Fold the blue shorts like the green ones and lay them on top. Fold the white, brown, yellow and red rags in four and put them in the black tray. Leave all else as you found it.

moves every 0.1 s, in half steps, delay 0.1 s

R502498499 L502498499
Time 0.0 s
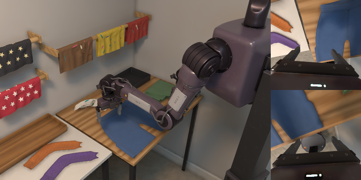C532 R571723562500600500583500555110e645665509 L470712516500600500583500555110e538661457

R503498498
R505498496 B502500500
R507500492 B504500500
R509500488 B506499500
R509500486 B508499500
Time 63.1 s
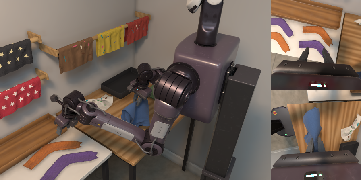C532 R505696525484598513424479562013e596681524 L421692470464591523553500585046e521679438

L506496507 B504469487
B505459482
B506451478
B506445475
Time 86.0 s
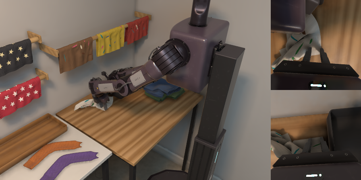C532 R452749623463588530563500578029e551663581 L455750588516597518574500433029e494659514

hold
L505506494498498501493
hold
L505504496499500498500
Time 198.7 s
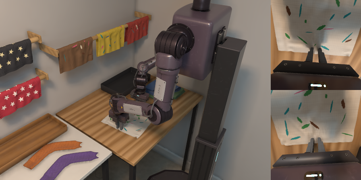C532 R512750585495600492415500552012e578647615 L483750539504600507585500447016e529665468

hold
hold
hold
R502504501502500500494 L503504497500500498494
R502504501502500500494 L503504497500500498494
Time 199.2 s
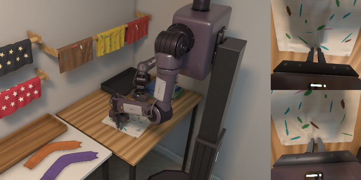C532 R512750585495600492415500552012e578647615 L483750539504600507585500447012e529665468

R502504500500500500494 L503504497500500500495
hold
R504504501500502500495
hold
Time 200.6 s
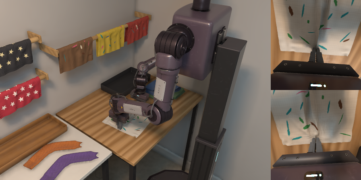C532 R512750585495600493415500553002e579647615 L483750539504600507585500447002e529665468

R502466500 L501466498503500503500
R502454500503500503500 L501456498503500503500
R502450500503500503500 L503454497503498503500
R501452498503500503500 L501452498503498503500
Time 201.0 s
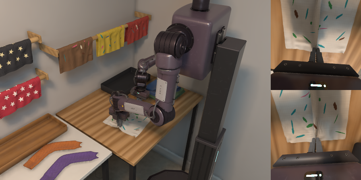C532 R512744585494600494415497553002e581646617 L483744538503600508585502447002e532665466

R500454500503500503500 L502454500503500503500
R500454500501498504500 L502454500503500503500
R500454498501496504500 L501454498503498503500
R498454499503496503500 L501454498501494504500
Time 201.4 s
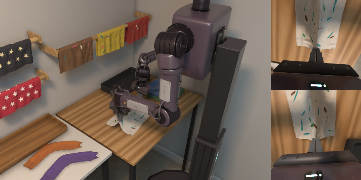C532 R512734585491599496415494552002e584643620 L483734538500599511585506448002e538664465

R496454501503494503500 L503454497501492504500
R492454502503492503500 L501454496503492505500
R486454503500492502500 L501454496503492505500
R486456501500492502500 L500456494501492504500
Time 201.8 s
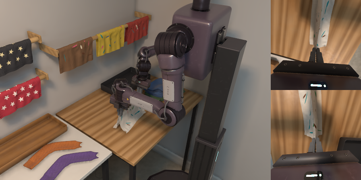C532 R511723585488599497413491548002e584641623 L483723538496599512587509452002e543664466

R484460502503492503500 L501462496501494504500
R486466501502494501500 L501466496503494503500
R490474500500496502500e483486508 L501474496
R494482500500496502500e488484511 L503482497500496502500
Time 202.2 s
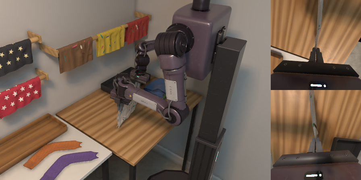C532 R507715586486599498411489543002e581639624 L483714537492599514589513457002e548663467

R498490500e493490506 L501490498
hold
hold
hold
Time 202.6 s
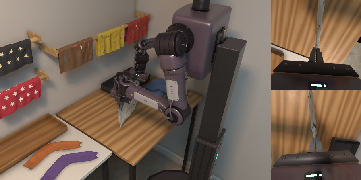C532 R506712586486599497410488542002e579636626 L483712537492599514590513458002e549663467

hold
hold
hold
hold
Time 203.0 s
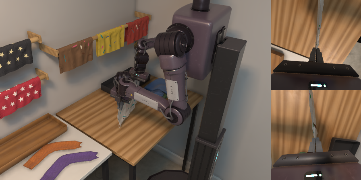C532 R506712586486599497410488542002e579637626 L483712537492599514590513458002e549663467

hold
hold
hold
hold
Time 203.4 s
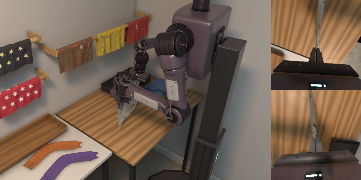C532 R506712586486599497410488542002e579637626 L483712537492599514590513458002e549663467

hold
hold
hold
hold
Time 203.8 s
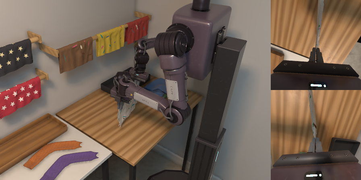C532 R506712586486599497410488542002e579637626 L483712537492599514590513458002e548663467

hold
hold
hold
hold
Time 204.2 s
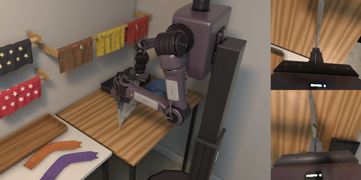C532 R506712586486599497410488542002e579637626 L483712537492599514590513458002e548663467

hold
hold
R492498500502494500500 L505498497502494500500
R481496499504488499500e469488501 L509498494502488500500
R468496498506482499500e455478503 L512498489502480500500
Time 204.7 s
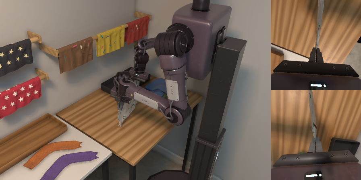C532 R505712587486599498409488540002e579636625 L484712536492599514591513460002e549663467

R460496498506476500500e453482495 L515498486504476499500
R458496496506474500500 L517498485504474499500
R460496496508472498500 L516496488504472499500
R462496495508472500500 L516498488504474499500
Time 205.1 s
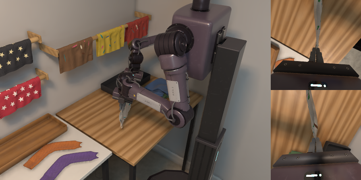C532 R497712586487599500404487524002e569633625 L486712534490598514596513477002e551662460

R461498493508474500500 L516498488503474497500
R463498493508474500500 L514498490503472497500
R463496493506474500500 L513498493504472499500
R465498490506474499500 L512500491502474500500
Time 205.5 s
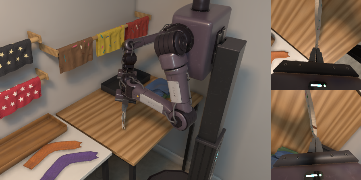C532 R488712585487599503401487502002e559631620 L489712532488598515599512498002e552660455

R466498488508474498500 L512500491502474500500
R468498485508474500500 L510498491504474499500
R469498485506474500500 L508498492504474499500
R471498484506474500500 L509500494502474500500
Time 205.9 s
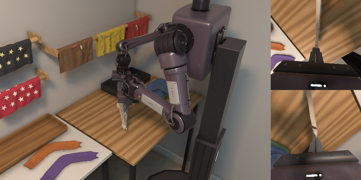C532 R480712583488599506402489482002e551628616 L491712530486598514598511518002e550659448

R471498482505474503500 L510500498500474502500
R469500477503474505500 L510500500500472502500
R469500473501472506500 L510500500500472502500
R469500473501472506500 L513502503501474504500
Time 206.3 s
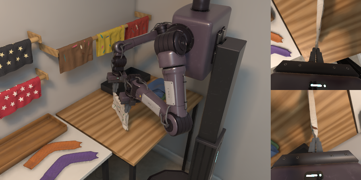C532 R473712579485599507408488462002e546626611 L493712529483598512592512539002e543657442

R468502471501474506500 L514502505499474504500
R468504469501474506500 L514504507499474502500
R468504471501474506500 L516504508500472502500
R472504472501474506500 L517506510499472502500
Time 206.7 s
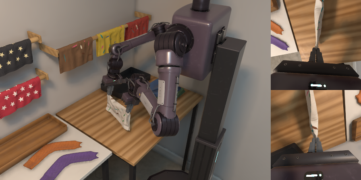C532 R465713572480598504419486444002e541625606 L495713530478597507582514556002e530656438

R473506476501474506500 L517508512499474502500
R478508479501472504500 L518508514501474504500
R482508484501472506500 L518510514501472504500
R487510489501474506500 L518510514499474502500
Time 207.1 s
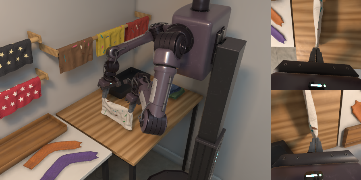C532 R458714567476597501433484428002e537624601 L498714532475597502568516572002e519655441

R495512497501478504500 L519512518499476502500
R509522512500486502500 L521524526499486502500
R519534526 L522536532497496503500
R525538535502500500500 L525536535497500503500
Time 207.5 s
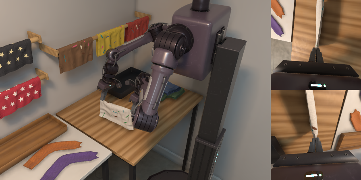C532 R456718566474597498446483418002e537624600 L502718536473596497554518582002e512657448

R528534536 L527534534497500503500
R528532536502500500500 L528532536496500501500
R528532536502500500500 L528532536496500501500
R526532537502500500500 L528532536497500503500
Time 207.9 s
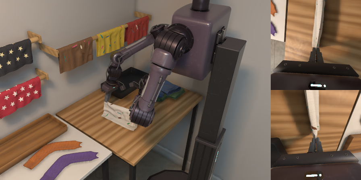C532 R462727574475597499445485418002e541627604 L507727544471595494554522582002e510660460

R525532535504500499500 L525532535497500503500
R526534537 L525532535497500503500
R525534535501498498500 L525534533497500503500
R525534533503500497500 L525534533495500503500
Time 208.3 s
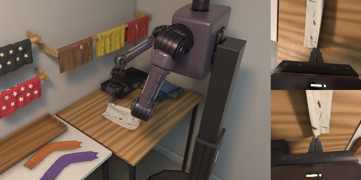C532 R467734582475597501445487417002e545629607 L512734552469595491553525581002e512662471

R525534533504500499500 L525534533495500503500
R525532533 L523534534497500503500
R525532533502500500500 L525534533497500503500
R522530530504500499500 L522530530495500503500
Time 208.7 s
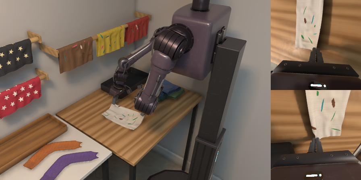C532 R472742590477597502446489417002e548632608 L517742560466593487552530580002e516662484

R518526524503500497500 L518524524
R513518517 L515518517498500500500
R509512510 L509512510499500502500
L505506505
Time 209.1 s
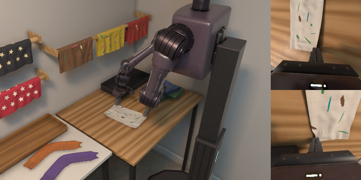C532 R476748596478598504445491417002e549634607 L521748566465592484552533579002e522662494

R504500501 L502500500500500500500
hold
hold
R502498501500500500512 L502498500500500500512
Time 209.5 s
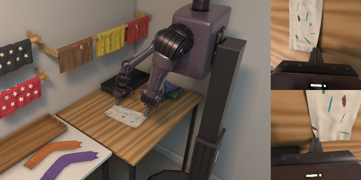C532 R476749597478598504445491417002e549634608 L522749567464592484552534579002e522661496

R505498505500500500519 L502498501500500500519
R508498506 L502496501
R508496506502500500524 L502494501500500500522
R505496505 L505494503
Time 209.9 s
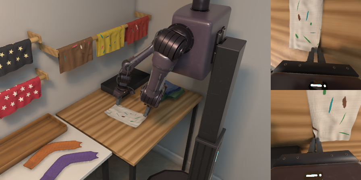C532 R477749598478598504445491417005e550634609 L522749567464592483551534579017e523661496

R503496505 L504496501
R505490505 L502490500
R504482501 L500484500
R501468498 L500470498
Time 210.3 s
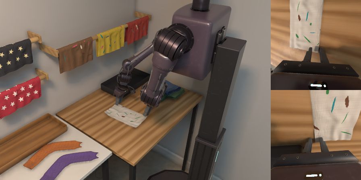C532 R478748599479598505445492417026e551633610 L523747568464592484552534579026e522661496

R501458498 L499458496
R501466498498506500500 L490466494500506500500
R501480498496514499500 L479480491501514498500
R500486498493520498500 L464482486500522494500
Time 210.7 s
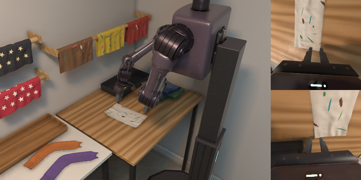C532 R478741599478598504443491418026e552630615 L522741567464592484553534578026e519662493

R500484498493526496500 L455480484500528492500
R502484500492530494500 L452482483502530491500
R501486498492530494500 L453484485502530493500
R501486498491530496500 L452484487502530493500
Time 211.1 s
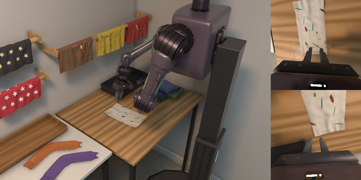C532 R478738600482598503429489431026e553630615 L512737565467594492569530566026e514662483

R501488498491530496500 L454486491502530491500
R502490501493530496500 L454488491502530491500
R502490500493530496500 L455490495502530493500
R501492498491528496500 L458492496502530493500
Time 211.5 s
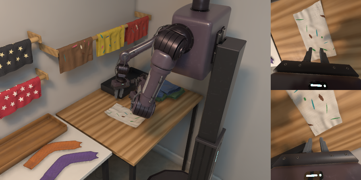C532 R478736600486599500414487450026e552631614 L501734563473596501585524548026e512662474

R501494498491528496500 L458494498502528493500
R502496500493530496500 L459496500502528493500
R502496500493530496500 L461498501502530491500
R502498500493530496500 L464498505502530491500
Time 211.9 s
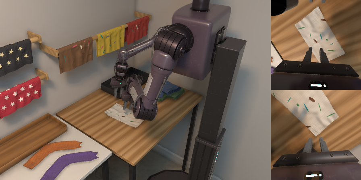C532 R478735600488599496405488472026e552632613 L492733563479597508594518528026e514662470

R501500498491530496500 L465500507502530493500
R503502497491528496500 L463504507500530494500
R501504498493528496500 L461506508500530492500
R499506496493530496500 L463508509502530491500
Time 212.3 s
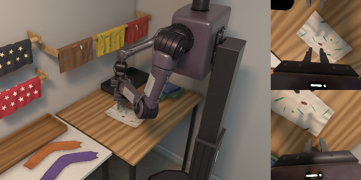C532 R478735599491599492401490495026e552634611 L483733564488598513599512504026e515663474

R499508494491530496500 L463510509502530491500
R500510494491530496500 L463512509502530493500
R500514494493530496500 L464516513502530493500
R498516492493530496500 L464520513502530491500
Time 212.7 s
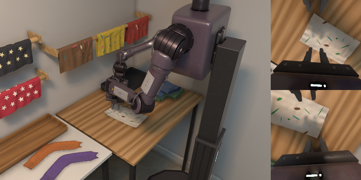C532 R477737599492599488402494519026e550635608 L474736567498599516598505481026e510661481

R496516493491530496500 L464520513502530491500
R498518492491530496500 L465522515502528493500
R500518492493528496500 L467524516502528493500
R497516495493526498500 L471522515502526493500
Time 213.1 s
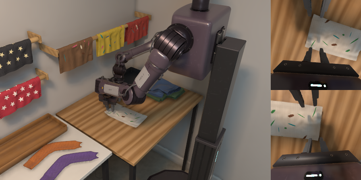C532 R476742597492598483409499541026e546636602 L466741570508598517591500459026e501655491

R497514497496522499500 L475520515502524493500
R506510490496516499500e479492466 L480516511501518496500
R510506491497512497500e505508497 L491510504500512498500
R512502497e512512505 L502504500
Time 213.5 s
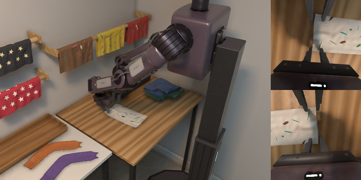C532 R474746596490597480417503556026e540634592 L459746574516597517582496443026e492644507

R510496500500502500500
hold
hold
hold
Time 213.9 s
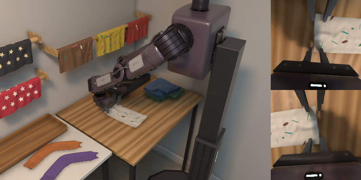C532 R475747596491597479419505558026e542636593 L459747575517597516581496441026e491640511

hold
L505494495
L507492494
L507492494
